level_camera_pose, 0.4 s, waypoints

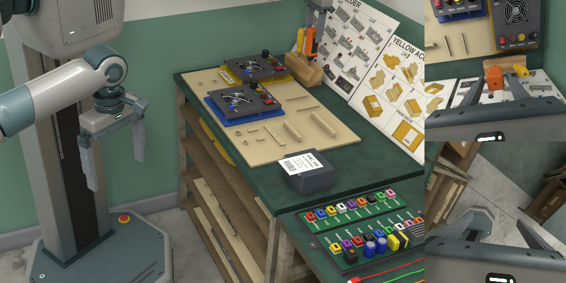R -206 727 940, 0 100 0, -64 0 -77, 128. L 406 830 1942, -1 100 0, -38 0 92, 64. Base. Camera 1027, 1 57 82, 100 -1 0
R448682485500600500436500423128 L601707735499600500462500592064 B500500500

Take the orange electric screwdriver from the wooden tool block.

L601716735500600500462500592064
